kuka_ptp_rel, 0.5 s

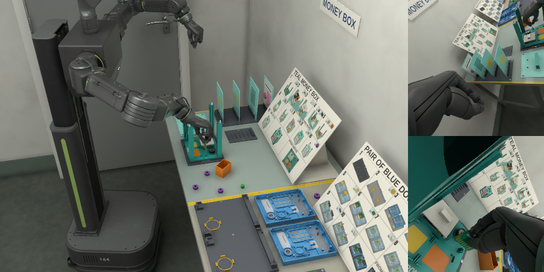R joints 89 46 -120 122 24 -67 81, 493 -164 71, 15 -23 -96, 96 26 8, 0, tips 13 34 105, 20 43 105, 5 44 105, -9 36 47, -18 35 43. L joints 110 92 -99 125 92 -62 5, 426 327 258, 1 0 -100, -88 48 0, 0, tips 11 -32 104, 16 -40 105, 5 -37 59, -8 -34 52, -18 -33 47. Torso joints 727. Base. Camera 581 -1577 1092, -5 82 -58, 100 5 -2

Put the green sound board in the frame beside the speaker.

R: PTP_REL {A1 -1.05, A2 -1.76, A3 -0.30, A4 -0.80, A5 -1.42, A6 -2.46, A7 0.70}
R: SET_middle({middle_x 0.1, middle_y 0.8, middle_z 1.0})
